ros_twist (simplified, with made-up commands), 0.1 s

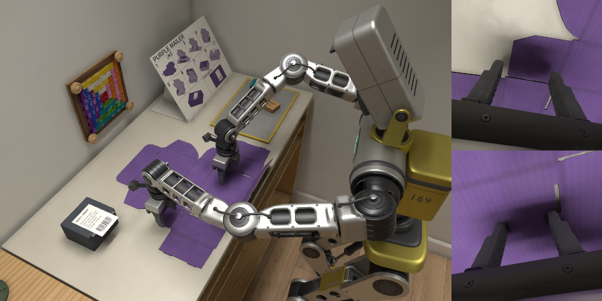R 496 -37 15, 2 0 -100, -11 -99 0, 54. L 606 200 34, 0 -7 -100, -10 -99 7, 60. Base. Camera 178 819 1010, 25 -68 -69, -94 -34 0

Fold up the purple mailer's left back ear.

right_twist: {linear: {x: 0.000, y: 0.000, z: 0.000}, angular: {x: 0.00, y: 0.00, z: 0.00}}
right_gripper: {position: 0.054}
left_twist: {linear: {x: -0.002, y: -0.023, z: -0.071}, angular: {x: 0.00, y: 0.00, z: 0.00}}
left_gripper: {position: 0.060}
cmd_vel: {linear: {x: 0.000, y: 0.000}, angular: {z: 0.00}}
